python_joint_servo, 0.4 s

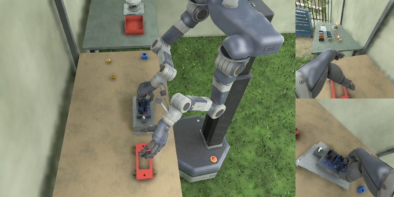R joints -4 42 -72 91 2 -101 81, 430 66 102, 1 -2 -100, 99 -15 1, 23, tips 15 20 124, 15 73 125, 6 43 73, -10 40 65, -21 39 58. L joints 23 7 -3 119 -13 -68 74, 500 382 222, 74 -12 -66, -19 -98 -3, 96, tips 15 12 123, 21 -106 124, 4 -106 125, -13 -107 122, -28 -104 102. Torso joints 683. Base. Camera 572 900 1154, -12 -62 -77, -98 20 -1
right.servo_j([-0.072, 0.737, -1.250, 1.585, 0.036, -1.761, 1.414])
right.gripper.move(0.023)
right.move_thumb(0.015, 0.020, 0.124)
right.move_index(0.015, 0.073, 0.125)
right.move_middle(0.006, 0.043, 0.073)
right.move_ring(-0.010, 0.040, 0.065)
right.move_little(-0.021, 0.039, 0.058)
left.servo_j([0.410, 0.125, -0.055, 2.071, -0.231, -1.185, 1.283])
left.gripper.move(0.096)
left.move_thumb(0.015, 0.012, 0.123)
left.move_index(0.021, -0.106, 0.124)
left.move_middle(0.004, -0.106, 0.125)
left.move_ring(-0.013, -0.107, 0.122)
left.move_little(-0.028, -0.104, 0.102)
torso.move(0.683)
base.move(0.000, 0.000, 0.000)

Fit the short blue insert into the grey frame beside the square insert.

right.servo_j([0.183, 0.710, -1.288, 1.873, 0.090, -1.790, 1.159])
right.gripper.move(0.014)
right.move_thumb(0.015, 0.024, 0.124)
right.move_index(0.015, 0.069, 0.125)
right.move_middle(0.006, 0.044, 0.075)
right.move_ring(-0.010, 0.041, 0.066)
right.move_little(-0.020, 0.039, 0.059)
left.servo_j([0.408, 0.125, -0.056, 2.073, -0.233, -1.186, 1.284])
